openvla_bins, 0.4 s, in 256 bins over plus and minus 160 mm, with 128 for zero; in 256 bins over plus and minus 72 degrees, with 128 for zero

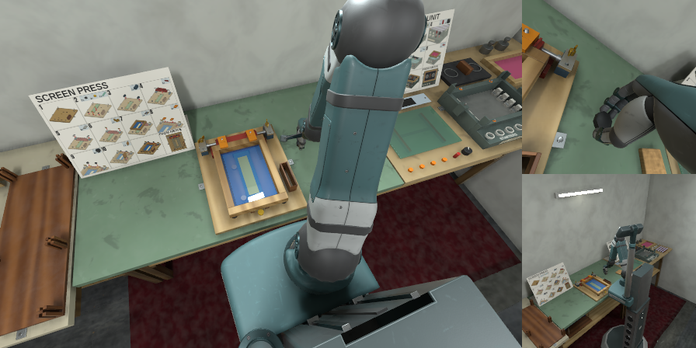R 145 -116 881, 1 51 86, 8 -86 51, 26, tips 15 25 124, 24 65 126, 6 66 125. Base. Camera 766, 0 -50 -87

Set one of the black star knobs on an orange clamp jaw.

62 103 129 128 119 112 28 128 128 128 128 128 128 128 128 128 128 128 128
